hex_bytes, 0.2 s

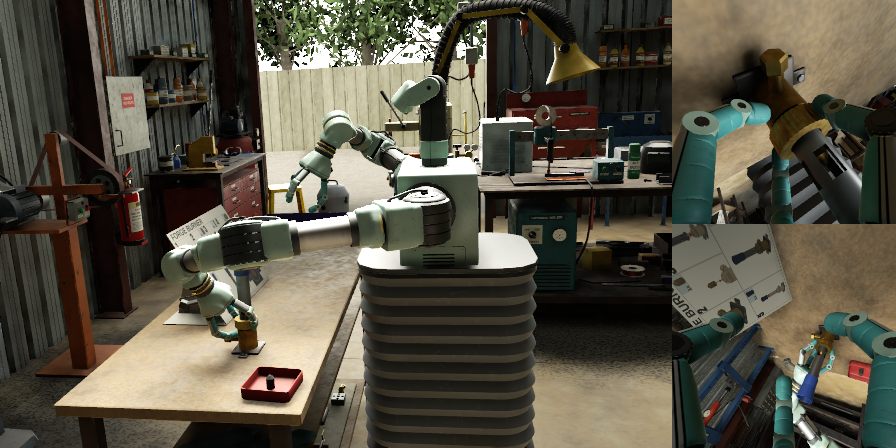R -128 328 1768, -53 84 -10, 51 22 -83, 80, tips 0 -48 147, 41 24 146, -42 24 146. L -271 585 1472, 42 82 39, -29 -29 91, 50, tips 0 37 147, 19 -11 143, -32 -23 147. Base. Camera 653, -1 22 97, 100 5 0

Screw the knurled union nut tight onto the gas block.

7FA80B7FB8008008006F48008008008008008008008008007FD7F47F6800800800BAF80083480883E7DC8107BB7E8811800800800
